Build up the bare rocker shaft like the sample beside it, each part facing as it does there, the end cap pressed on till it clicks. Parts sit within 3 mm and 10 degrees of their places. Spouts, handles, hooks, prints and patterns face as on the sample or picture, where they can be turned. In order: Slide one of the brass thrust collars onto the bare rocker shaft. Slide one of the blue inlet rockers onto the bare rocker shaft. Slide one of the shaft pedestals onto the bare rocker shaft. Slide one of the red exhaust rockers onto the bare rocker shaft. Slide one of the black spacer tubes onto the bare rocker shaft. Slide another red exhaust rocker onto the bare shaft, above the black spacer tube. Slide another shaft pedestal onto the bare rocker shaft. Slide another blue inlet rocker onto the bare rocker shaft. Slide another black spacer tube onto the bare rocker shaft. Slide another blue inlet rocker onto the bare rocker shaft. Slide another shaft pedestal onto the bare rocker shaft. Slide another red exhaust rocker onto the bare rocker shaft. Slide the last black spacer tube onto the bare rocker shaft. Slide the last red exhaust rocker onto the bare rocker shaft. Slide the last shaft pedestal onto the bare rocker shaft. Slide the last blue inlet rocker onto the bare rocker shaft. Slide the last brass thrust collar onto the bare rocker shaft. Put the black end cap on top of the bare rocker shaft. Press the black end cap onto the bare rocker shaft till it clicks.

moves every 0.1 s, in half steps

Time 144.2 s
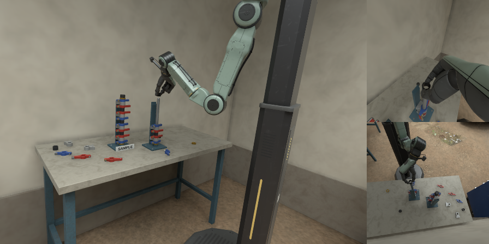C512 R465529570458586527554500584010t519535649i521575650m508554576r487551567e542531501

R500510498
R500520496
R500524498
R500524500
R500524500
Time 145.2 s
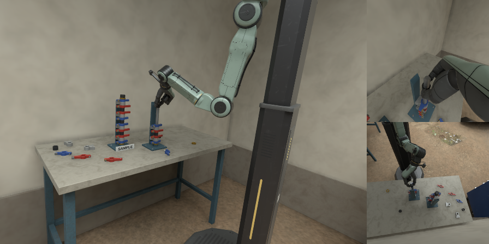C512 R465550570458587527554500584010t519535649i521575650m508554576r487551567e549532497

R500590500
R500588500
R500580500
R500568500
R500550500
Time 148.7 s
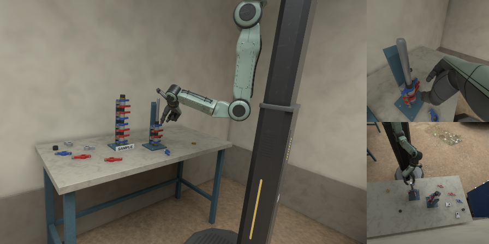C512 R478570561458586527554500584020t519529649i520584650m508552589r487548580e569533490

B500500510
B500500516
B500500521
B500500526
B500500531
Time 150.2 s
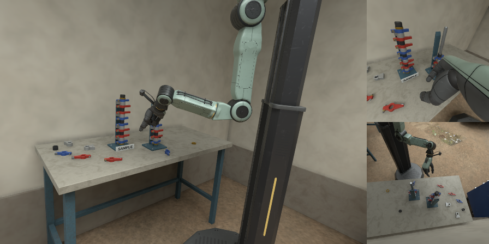C512 R453570508450587506511500599020t519529649i520584650m508552589r487548580e566533484

B500500567
B500500568
B500500568
B500500569
B500500569
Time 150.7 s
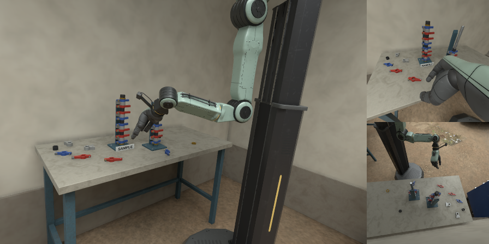C512 R450570474450587493485500599020t519529649i520584650m508552589r487548580e566533481

B500500569
B500500567
B500500566
B500500565
B500500563
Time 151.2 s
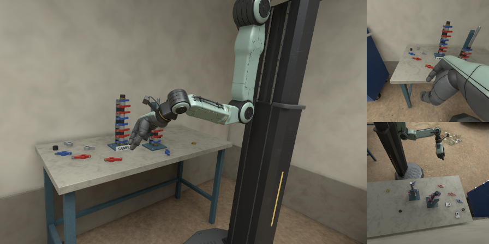C512 R455570444454587481462500593020t519529649i520584650m508552589r487548580e566533477

B500500561
B500500558
B500500555
B500500552
B500500548
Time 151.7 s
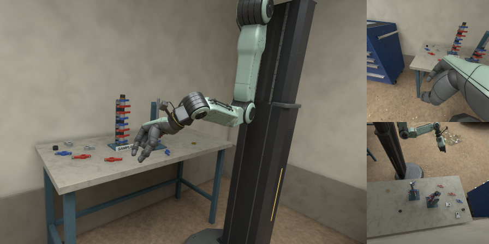C512 R468570414460587470441500581020t519529649i520584650m508552589r487548580e567533474

B500500544
R498500502 B500500539
B500500535
B500500530
B500500526
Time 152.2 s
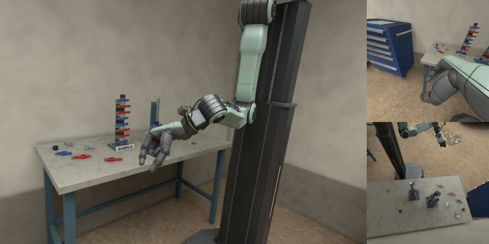C512 R478570399464586465430500571020t519529649i520584650m508552589r487548580e568533472

B500500521
B500500516
B500500510
B500500505
B503500501
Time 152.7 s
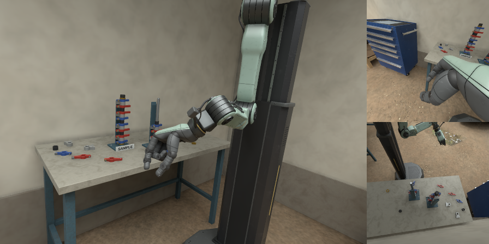C512 R483570393466586463426500567020t519529649i520584650m508552589r487548580e569533471

B510500500
R498500500 B519500500
B528500500
B536500499
B544500499
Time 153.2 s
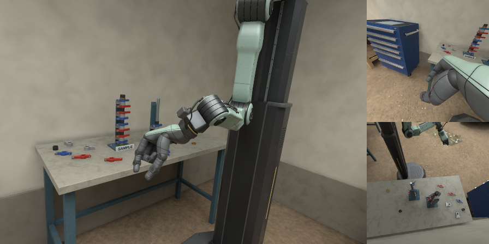C512 R476570387466586463426500567020t519529649i520584650m508552589r487548580e560533463

B550500500
B554500500
B557500500
B559500500
B559500500
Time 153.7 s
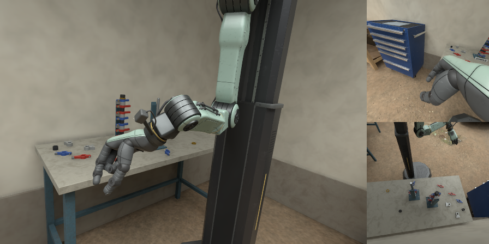C512 R453570363466586463426500567020t519529649i520584650m508552589r487548580e539533441

B558500500
B554500500
B549500500
B544500500
B537500500
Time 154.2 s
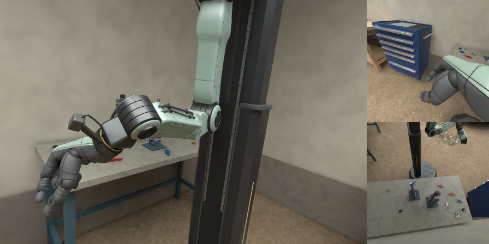C512 R433570342466587463426500567020t519529649i520584650m508552589r487548580e519533421

B529500500
B520500500
B510500500
B502500499
B499500495
